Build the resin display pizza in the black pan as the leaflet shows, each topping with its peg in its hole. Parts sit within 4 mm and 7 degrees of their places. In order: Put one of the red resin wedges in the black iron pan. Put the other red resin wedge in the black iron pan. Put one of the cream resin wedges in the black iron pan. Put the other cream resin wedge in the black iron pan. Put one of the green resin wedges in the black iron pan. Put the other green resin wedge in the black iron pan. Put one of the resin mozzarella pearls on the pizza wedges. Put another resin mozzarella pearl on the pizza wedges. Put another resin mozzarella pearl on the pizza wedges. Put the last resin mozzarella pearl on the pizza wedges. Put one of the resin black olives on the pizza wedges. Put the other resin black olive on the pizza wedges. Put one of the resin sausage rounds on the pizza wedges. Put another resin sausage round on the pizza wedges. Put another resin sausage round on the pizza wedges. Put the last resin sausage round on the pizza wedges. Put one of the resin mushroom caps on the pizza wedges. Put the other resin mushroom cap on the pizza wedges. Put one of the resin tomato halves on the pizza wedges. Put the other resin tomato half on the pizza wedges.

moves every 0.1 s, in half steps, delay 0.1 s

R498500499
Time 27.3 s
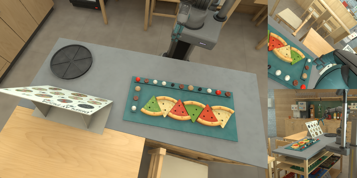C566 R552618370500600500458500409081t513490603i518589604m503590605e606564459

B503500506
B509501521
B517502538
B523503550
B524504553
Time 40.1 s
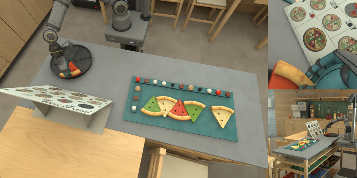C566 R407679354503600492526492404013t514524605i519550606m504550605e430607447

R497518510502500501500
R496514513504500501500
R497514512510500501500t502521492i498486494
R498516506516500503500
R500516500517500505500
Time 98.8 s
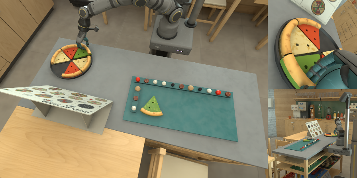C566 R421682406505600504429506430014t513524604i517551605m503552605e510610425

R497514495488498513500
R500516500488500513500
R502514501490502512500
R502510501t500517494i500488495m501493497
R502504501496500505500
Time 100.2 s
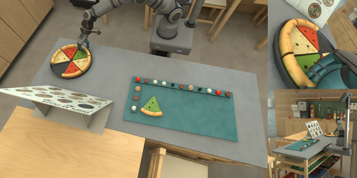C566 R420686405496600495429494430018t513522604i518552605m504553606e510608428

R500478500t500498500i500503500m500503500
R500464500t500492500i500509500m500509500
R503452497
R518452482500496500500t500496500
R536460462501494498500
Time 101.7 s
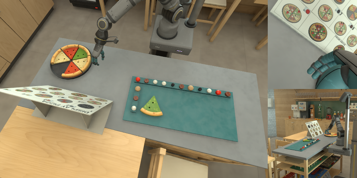C566 R454675369497600497444496417034t513516604i518562605m504563606e532592421

R598498399502484499500
R598498399501484498500
R598500399501484498500
R598500399500484500500
R600500400502484501500
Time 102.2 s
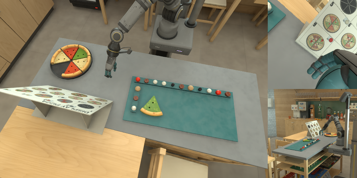C566 R473675350498600498453497412034t513516604i518562605m504563606e538591417

R600500400502484501500
R600500400502484499500e539514457
R598500399501484498500e538520455
R598500399501484498500e539524453
R598498399500484500500
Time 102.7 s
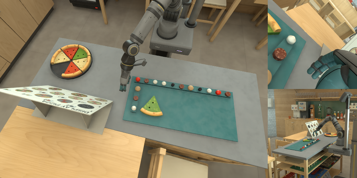C566 R495675327499600499464499407034t513516604i518562605m504563606e547595406

R597498401500484500500
R599500402501484498500
R597500401501484498500
R596502405501484498500
R583504416500486500500
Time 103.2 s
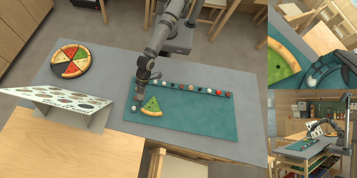C566 R513675308500600500474500403034t513516604i518562605m504563606e553601398

R567508434500490500500
R541506458
hold
R506500493498498499500
hold
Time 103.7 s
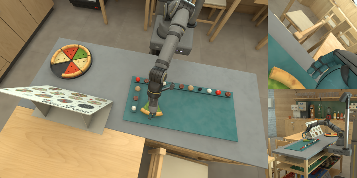C566 R526677295500600501480501402034t513516604i518562605m504563606e557608391

hold
hold
R498516499t500505500i500495500m500494500
R496532499
R498544499t500505500i500495500m500494500
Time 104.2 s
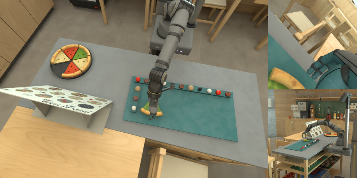C566 R526678295500600500481500402030t513518604i518560605m504560606e556609391

R498542499t500504500i500495500m500494499
R498532501t500504500i500495500m500494500
R498522501i500495500m500495500
Rt500504500i500495500m500495500
R500506500t500504500i500495500m500499500
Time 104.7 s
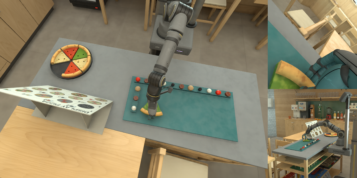C566 R526685295500600500481500402017t513523604i518553605m504552606e555611390

Rt499500500i500499500m500499500
Rt500507498i499495498m500497498
Rt501514495i499491496m500494497
Rt502520493i499488495m500492497
R499498502
R499488502i500488496
R499474502
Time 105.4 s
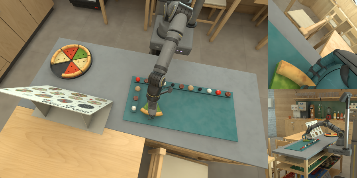C566 R526685295500600500481500402013t513525604i517551605m503550605e555611390

R500454500
R486442506500502500500
R463438519500506500500
R432446534500512500500
R406464550500516500500
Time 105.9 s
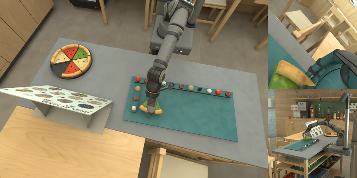C566 R521675297500600500478500402013t513525604i518550605m503550605e555607393

R389480560498518501500e472474523
R382490564498518501500
R379494565498520501500
R379498565499520502500
R379498565499520502500
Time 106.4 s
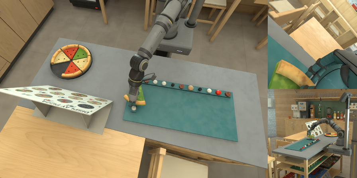C566 R500672309499600498467498406013t513525604i518550605m503550605e549603397

R379498567499520502500
R377498566499520502500
R377498564498520501500
R379500565498520501500
R379500565498520501500
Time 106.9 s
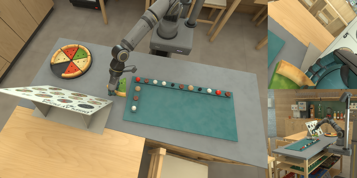C566 R475672323498600497454497411013t513525604i518550605m503550605e540603400

R379498565498520501500
R379500565498520501500
R379498565498520501500
R379500565498520501500
R379498565498518501500
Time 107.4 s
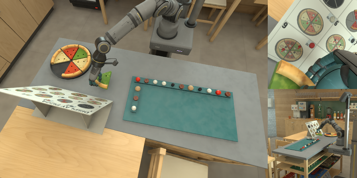C566 R450672336497600496442495419013t513525604i518550605m503550605e528607403

R381498566498518501500
R391498560498518501500
R408500551498516501500
R436500536
R463500519499506502500
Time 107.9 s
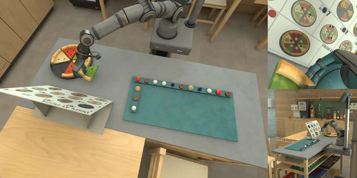C566 R427672349496600495432493427013t513525604i518550605m503550605e515618407

hold
hold
hold
hold
hold
B500492500
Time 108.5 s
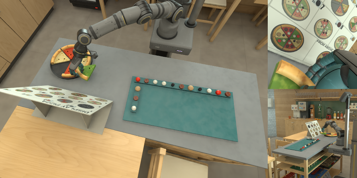C566 R424672350495600495431493428013t513525604i518550605m503550605e512621408

B500479500
B500465500
B500453500
R498500501 B500445499
B500441499
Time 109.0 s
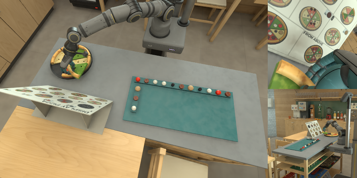C566 R405672355495600495431493428013t513525604i518550605m503550605e493621413

B500440500
B500444500
B500452499
B500464499
B500478500
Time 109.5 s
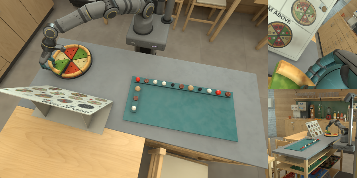C566 R377673362495600495430493429013t513525604i518550605m503550605e467621419

R504496499500500500500
hold
hold
hold
hold
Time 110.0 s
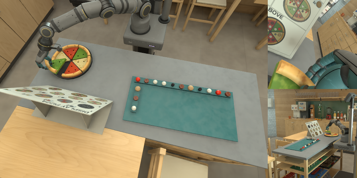C566 R376673362495600495430493428013t513525604i518550605m503550605e464621420

hold
R500520500501498502500
R500540500501498504500
R502544501500498506500
R502534501498498506500
R504524501
